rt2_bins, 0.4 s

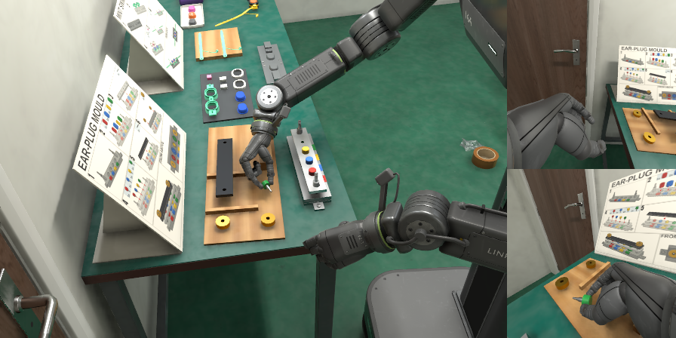R 517 -49 39, -33 66 -68, 90 44 0, 6, tips 12 26 104, 13 51 105, 5 37 58, -8 34 52, -18 33 46. L 421 222 152, 29 -62 -73, -91 -42 0, 18, tips 12 -18 104, 13 -61 106, 5 -36 62, -9 -34 55, -18 -33 50. Base. Camera 494 777 812, 4 -75 -66, -100 1 -7

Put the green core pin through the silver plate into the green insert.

0 117 113 153 92 106 135 255 128 128 128 128 127 128 128 128 126 128 128 127 128 129 126 128 128 128 128 128 128 197 128 128 128 128 128 128 128 128 128 128 128 128 128 128 128 128 128 128
